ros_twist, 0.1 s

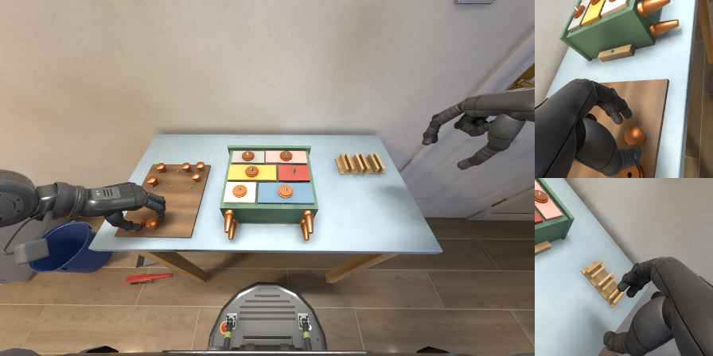R 379 -344 230, 0 0 -100, 94 33 0, 55, tips 15 12 125, 24 81 125, 6 82 125, -10 40 66, -22 39 59. L 316 299 50, 0 0 -100, -60 80 0, 38, tips 15 -20 124, 23 -73 125, 6 -73 125, -10 -40 66, -21 -39 60. Base. Head 0 46. Camera 131 0 469, 60 0 -80, 0 -100 0

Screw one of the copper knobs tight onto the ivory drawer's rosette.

right_twist: {linear: {x: 0.000, y: 0.000, z: 0.000}, angular: {x: 0.00, y: 0.00, z: 0.00}}
right_gripper: {position: 0.055}
right_thumb: {thumb_x: 0.000, thumb_y: 0.000, thumb_z: 0.000}
right_index: {index_x: 0.000, index_y: 0.000, index_z: 0.000}
right_middle: {middle_x: 0.000, middle_y: 0.000, middle_z: 0.000}
right_ring: {ring_x: 0.000, ring_y: 0.000, ring_z: 0.000}
right_little: {little_x: 0.000, little_y: 0.000, little_z: 0.000}
left_twist: {linear: {x: -0.002, y: -0.001, z: -0.037}, angular: {x: 0.00, y: 0.00, z: 0.00}}
left_gripper: {position: 0.038}
left_thumb: {thumb_x: 0.000, thumb_y: 0.000, thumb_z: 0.000}
left_index: {index_x: 0.000, index_y: 0.000, index_z: 0.000}
left_middle: {middle_x: 0.000, middle_y: 0.000, middle_z: 0.000}
left_ring: {ring_x: 0.000, ring_y: 0.000, ring_z: 0.000}
left_little: {little_x: 0.000, little_y: 0.000, little_z: 0.000}
cmd_vel: {linear: {x: 0.000, y: 0.000}, angular: {z: 0.00}}
head: {pan: 0.00, tilt: 0.00}
